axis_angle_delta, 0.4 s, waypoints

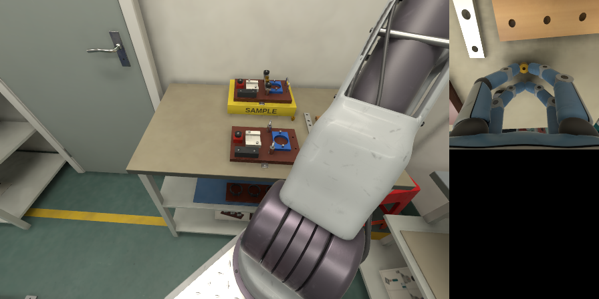R 431 -523 20, 2 -4 -100, -68 -73 2, 11, tips 18 -13 146, 18 14 146, -18 7 145, -18 -5 145. Base. Camera 287 141 543, 53 -42 -74, -63 -78 0

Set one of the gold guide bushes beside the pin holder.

position: 0.0 0.0 -0.2; gripper: 1.5; thumb: 0.0 -0.2 0.0; index: 0.0 0.2 0.0; middle: 0.0 0.2 0.0; ring: 0.0 -0.2 0.0
base: 0.0 0.0 0.0
